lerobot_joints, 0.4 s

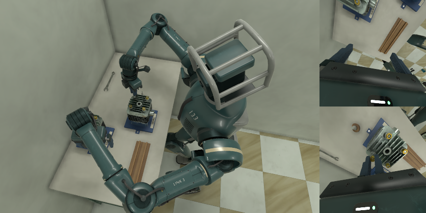R joints 117 48 -103 118 -70 89 -150, 379 -176 218, -1 0 -100, -61 79 1, 12. L joints 106 28 -85 79 -78 104 -37, 510 132 277, 1 0 -100, -100 1 -1, 110. Torso joints 352. Base. Camera 271 432 1016, -3 -54 -84, -100 3 1
{"right_j1.pos": 117.3, "right_j2.pos": 48.0, "right_j3.pos": -102.6, "right_j4.pos": 117.7, "right_j5.pos": -69.8, "right_j6.pos": 89.0, "right_j7.pos": -150.0, "right_grip.pos": 11, "left_j1.pos": 105.9, "left_j2.pos": 27.6, "left_j3.pos": -85.1, "left_j4.pos": 79.3, "left_j5.pos": -78.3, "left_j6.pos": 104.2, "left_j7.pos": -36.9, "left_grip.pos": 100, "t1.pos": 351.8, "forward.pos": 0.0, "left.pos": 0.0, "turn_left.pos": 0.0}

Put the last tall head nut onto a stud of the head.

{"right_j1.pos": 116.0, "right_j2.pos": 48.3, "right_j3.pos": -103.3, "right_j4.pos": 118.7, "right_j5.pos": -71.8, "right_j6.pos": 87.5, "right_j7.pos": -149.4, "right_grip.pos": 7, "left_j1.pos": 105.9, "left_j2.pos": 27.6, "left_j3.pos": -85.1, "left_j4.pos": 79.3, "left_j5.pos": -78.3, "left_j6.pos": 104.2, "left_j7.pos": -36.9, "left_grip.pos": 100, "t1.pos": 351.9, "forward.pos": 0.0, "left.pos": 0.2, "turn_left.pos": 0.0}
